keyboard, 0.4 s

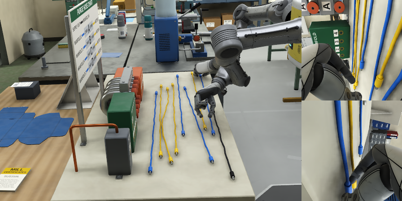R 261 712 2152, 1 57 82, -100 -3 4, 10, tips 15 32 134, 17 69 135, 7 47 80, -11 43 71. L 197 659 1456, -5 57 -82, 100 5 -3, 9, tips 16 -33 135, 16 -69 135, 7 -47 80, -11 -43 71. Base. Camera 724, -2 37 93, 100 5 0

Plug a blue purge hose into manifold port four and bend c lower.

R> x1 thumb 0 1 -1 L> d2 f29 w3 q1
